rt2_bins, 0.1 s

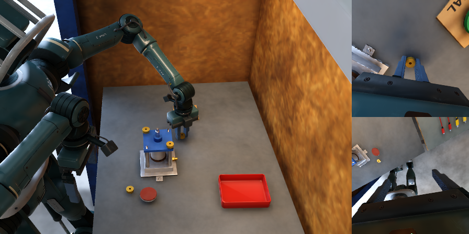R 299 -186 366, 0 0 -100, 0 -100 0, 110. L 452 357 23, -1 0 -100, 77 64 -1, 23. Base. Camera 610 -768 1105, -12 74 -66, 98 17 2

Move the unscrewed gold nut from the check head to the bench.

0 128 128 128 128 128 128 0 128 128 126 128 128 125 254 128 128 128
